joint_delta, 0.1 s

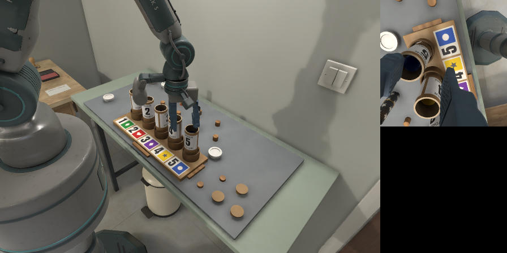R joints 5 22 132 1 27 -82, 419 -31 188, -1 1 -100, -97 25 1, 54. Torso joints 326. Base. Camera 191 -571 667, 35 69 -63, 90 -43 3

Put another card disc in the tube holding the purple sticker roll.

R571533470484495443500 B500500500
